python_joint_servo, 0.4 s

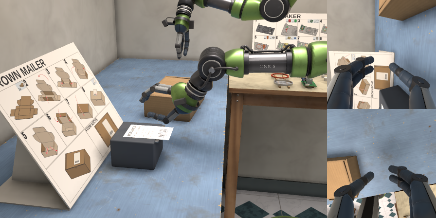R joints 8 23 80 39 -103 91, 613 -234 949, 5 -4 -100, -2 -100 4, 31, tips 0 -25 146, 12 24 147, -12 24 147. L joints 6 -7 94 8 -58 -16, 597 232 887, 93 -12 -35, -34 5 -94, 33, tips 0 25 146, 12 -24 146, -12 -25 147. Torso joints 722. Base. Camera 280 1172 1252, 26 -90 -35, -96 -28 -1
right.servo_j([0.144, 0.406, 1.396, 0.682, -1.790, 1.588])
right.gripper.move(0.031)
right.move_thumb(0.000, -0.025, 0.146)
right.move_index(0.012, 0.024, 0.147)
right.move_middle(-0.012, 0.024, 0.147)
left.servo_j([0.106, -0.119, 1.637, 0.134, -1.012, -0.275])
left.gripper.move(0.033)
left.move_thumb(0.000, 0.025, 0.146)
left.move_index(0.012, -0.024, 0.146)
left.move_middle(-0.012, -0.025, 0.147)
torso.move(0.722)
base.move(0.000, 0.000, 0.000)

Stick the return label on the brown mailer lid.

right.servo_j([0.148, 0.395, 1.417, 0.684, -1.801, 1.592])
right.gripper.move(0.032)
right.move_index(0.012, 0.023, 0.147)
left.servo_j([0.102, -0.131, 1.656, 0.131, -1.015, -0.270])
left.move_thumb(0.000, 0.026, 0.146)
left.move_index(0.012, -0.024, 0.147)
base.move(-0.031, -0.025, 0.096)
